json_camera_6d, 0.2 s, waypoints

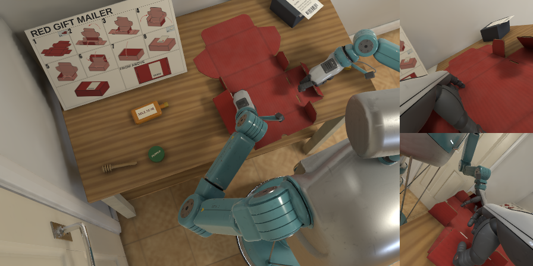R 347 -143 1416, -24 37 90, -88 31 -37, 26, tips 16 18 107, 16 74 108, 6 44 74. L 154 -82 1433, 21 17 96, 41 88 -25, 75, tips 15 16 121, 16 -104 124, 6 -44 74. Base. Camera 2139, 1 -29 -96
{"right": {"position": [0.347, -0.143, 1.416], "rotation": [0.417, 0.873, -0.253, -0.877, 0.312, -0.366], "gripper": 0.026, "thumb": [0.016, 0.018, 0.107], "index": [0.016, 0.074, 0.108], "middle": [0.006, 0.044, 0.074]}, "left": {"position": [0.154, -0.082, 1.433], "rotation": [0.887, -0.447, -0.116, 0.410, 0.878, -0.247], "gripper": 0.075, "thumb": [0.015, 0.016, 0.121], "index": [0.016, -0.104, 0.124], "middle": [0.006, -0.044, 0.074]}, "base": [0.000, 0.000, 0.000]}

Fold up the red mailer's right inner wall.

{"right": {"position": [0.388, -0.168, 1.403], "rotation": [0.417, 0.872, -0.257, -0.890, 0.333, -0.311], "gripper": 0.026, "thumb": [0.015, 0.019, 0.107], "index": [0.016, 0.075, 0.108], "middle": [0.006, 0.044, 0.075]}, "left": {"position": [0.155, -0.074, 1.446], "rotation": [0.888, -0.448, -0.107, 0.412, 0.876, -0.251], "gripper": 0.060, "thumb": [0.013, 0.005, 0.123], "index": [0.016, -0.090, 0.128], "middle": [0.006, -0.044, 0.074]}, "base": [0.000, 0.000, 0.000]}
